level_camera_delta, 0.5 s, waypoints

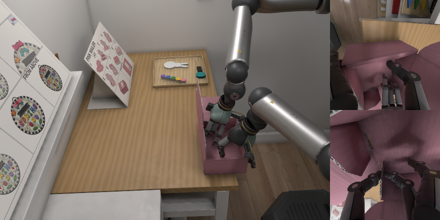R 133 853 991, -32 93 19, -19 14 -97, 0, tips 0 -13 142, 23 59 146, 0 2 142, -23 21 147. L 168 824 814, -41 90 13, -91 -42 0, 89, tips 0 12 144, 23 -101 131, 0 -95 135, -23 -96 134. Base. Camera 890, -4 60 80, 100 6 0

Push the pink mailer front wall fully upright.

R500519506508501499500t500521488i500503501m500478486r500500500 L510520496485522462502t500498500i500513511m500496498r500500500 B500500500
